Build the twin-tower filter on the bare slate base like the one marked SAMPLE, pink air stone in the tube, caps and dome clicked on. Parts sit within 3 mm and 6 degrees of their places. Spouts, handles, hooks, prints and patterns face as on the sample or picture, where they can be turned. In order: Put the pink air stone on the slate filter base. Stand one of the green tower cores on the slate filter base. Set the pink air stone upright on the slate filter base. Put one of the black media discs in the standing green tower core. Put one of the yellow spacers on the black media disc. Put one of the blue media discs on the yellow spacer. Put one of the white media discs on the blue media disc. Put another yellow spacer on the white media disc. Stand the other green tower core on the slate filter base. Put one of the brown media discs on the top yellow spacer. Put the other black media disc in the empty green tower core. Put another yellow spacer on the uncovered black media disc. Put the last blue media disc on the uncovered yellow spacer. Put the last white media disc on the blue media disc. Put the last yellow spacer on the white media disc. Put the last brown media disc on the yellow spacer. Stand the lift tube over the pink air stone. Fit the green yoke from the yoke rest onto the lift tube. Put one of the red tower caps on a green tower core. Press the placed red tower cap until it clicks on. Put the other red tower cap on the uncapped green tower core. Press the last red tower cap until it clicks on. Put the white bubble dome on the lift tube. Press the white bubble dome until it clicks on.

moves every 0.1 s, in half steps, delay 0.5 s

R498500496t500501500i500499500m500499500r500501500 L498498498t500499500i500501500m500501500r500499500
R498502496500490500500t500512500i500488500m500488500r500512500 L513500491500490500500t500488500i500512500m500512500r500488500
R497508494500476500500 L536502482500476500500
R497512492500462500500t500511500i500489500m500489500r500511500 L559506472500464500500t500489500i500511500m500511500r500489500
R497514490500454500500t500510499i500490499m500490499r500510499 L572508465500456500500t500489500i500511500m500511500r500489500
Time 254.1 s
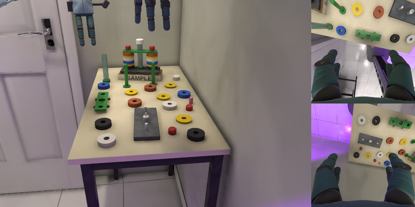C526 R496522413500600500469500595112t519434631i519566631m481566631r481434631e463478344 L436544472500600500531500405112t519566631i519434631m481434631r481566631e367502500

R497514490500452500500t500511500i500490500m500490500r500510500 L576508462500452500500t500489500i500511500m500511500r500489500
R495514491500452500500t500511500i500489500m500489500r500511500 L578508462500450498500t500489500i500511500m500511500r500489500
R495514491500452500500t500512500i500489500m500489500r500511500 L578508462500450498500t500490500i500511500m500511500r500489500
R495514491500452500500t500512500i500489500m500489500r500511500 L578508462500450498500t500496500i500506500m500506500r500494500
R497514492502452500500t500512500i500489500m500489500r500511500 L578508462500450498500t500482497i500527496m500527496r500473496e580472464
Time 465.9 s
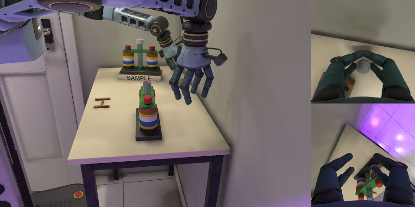C526 R523568400500600500425500434045t519469631i519531631m481530631r481470631e467498349 L523588521541591511525500403000t519506628i519495627m481478631r481523631e429522540

L461450375498516500500t500490496i500514494m500525491r500475491
L461450377500516500500t500488495i500517492m500527489r500473490
L461450377500516500500i500512494
L461450377500518500500t500499500i500502500m500518494r500482495
L461450377500518500500t500506502i500492503m500508498r500492498
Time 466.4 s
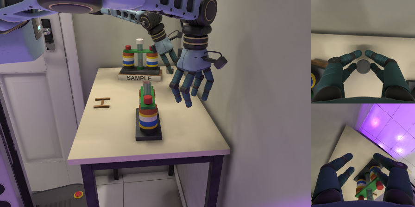C526 R523569400500600500425500434045t519469631i519531631m481530631r481470631e467498350 L515578494542591506513501401007t519512630i519488629m481477632r481524632e432517537

L461450377500516500500
L461450377498516502500
L461452377498516500500t500497499i500504498m500517495r500483495
L461454375498518500500t500490496i500514494m500525491r500475491
L461464375500518500500t500488495i500517492m500527489r500472489
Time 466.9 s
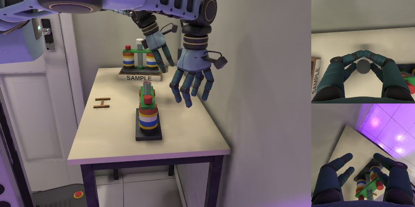C526 R523569400500600500425500434045t519469631i519531631m481530631r481470631e467498350 L508567468543590501501501400000t519507628i519494627m481478632r481524632e437513526

L461476379500516500500r500473489
L468506404500514500500t500499500i500502499m500517494r500482494
L477530435498510500500t500506502i500492503m500508498r500492498
L487532468
hold
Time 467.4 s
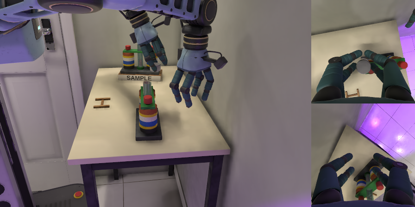C526 R523569400500600500425500434045t519469631i519531631m481530631r481470631e467498350 L500557441542591496489500401000t519507628i519494627m481478632r481524632e441508510

Lt500497499i500504498m500516495r500483495
Lt500490496i500514493m500525490r500475491
Lt500489495i500517492m500527489r500472489
Lt500492496
Lt500499500i500501500m500518494r500482494
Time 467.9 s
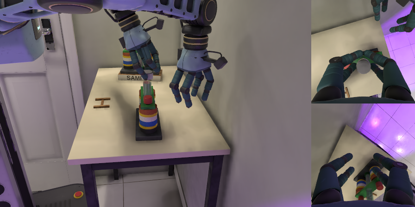C526 R523569400500600500425500434045t519469631i519531631m481530631r481470631e467498350 L496560425541591492481500402005t519511629i519489629m481477632r481525632e442510499

Lt500506502i500492503m500508498r500492498
L498500504i500492503
hold
R496498502 L498500504t500497499i500504498m500517495r500483495
L498498504t500490496i500514493m500525490r500475491
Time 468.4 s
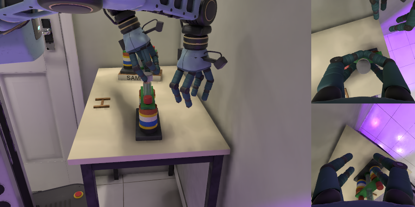C526 R523569400500600500425500434045t519469631i519531631m481530631r481470631e467498350 L495560425541591492481500402000t519507628i519495627m481478632r481524632e442510499

Lt500489495i500517492m500527489r500473489
hold
Lt500499500i500501500m500518494r500482494
Lt500506503i500492503m500508498r500492498
Li500492503
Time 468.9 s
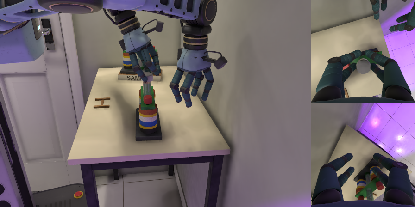C526 R523569400500600500425500434045t519469631i519531631m481530631r481470631e467498350 L496560425541591492481500402000t519508628i519493627m481478632r481524632e442510500

L498502502
L497510506t500497498i500504498m500517494r500483495
L497518506t500490495i500514493m500525490r500475491
L497522506t500489495i500517492m500527489r500473490
L498518504i500513494
Lt500499500i500501500m500517494r500482494
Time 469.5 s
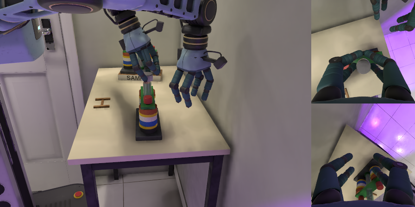C526 R523569400500600500425500434045t519469631i519531631m481530631r481470631e467498350 L496560425541591492481500402006t519511630i519489629m481477632r481524632e442510500

L496504502t500506502i500492503m500508498r500492498
Lt500506502i500492503
hold
Lt500497499i500504498m500516495r500483495
Lt500490496i500514493m500525490r500475491
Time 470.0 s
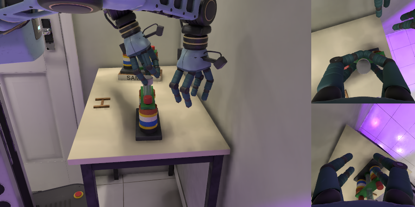C526 R523569400500600500425500434045t519469631i519531631m481530631r481470631e467498350 L496564426541591492481500402000t519507628i519495626m481478632r481524631e442511500

Lt500489495i500516492m500527489r500473490
L498500502t500499499i500504498m500518493r500481493
L498502502t500515503i500485504m500502498r500496498
Lt500525504i500473505m500491500r500507500
L498498502t500523503i500474505m500490500r500509500
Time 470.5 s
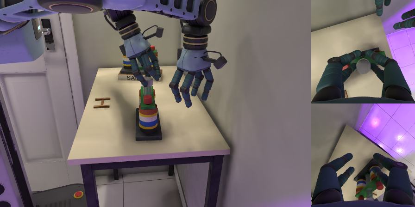C526 R523569400500600500425500434045t519469631i519531631m481530631r481470631e467498350 L496564426541591492481500402004t519510629i519490628m481478632r481524632e442512501

L498478502i500482502m500490500r500509500
L498460502t500505500i500492501m500495500r500505500
L499460512t500501500i500497500
L501474524
L504490541r500499500
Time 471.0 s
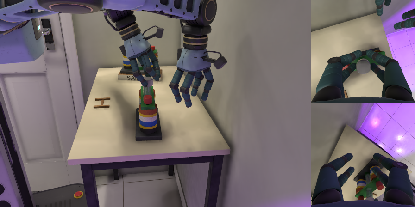C526 R523569400500600500425500434045t519469631i519531631m481530631r481470631e467498350 L496565426541591492481500402027t519524631i519480630m481474631r481526631e442512501

L505500545
L504502537
hold
hold
hold
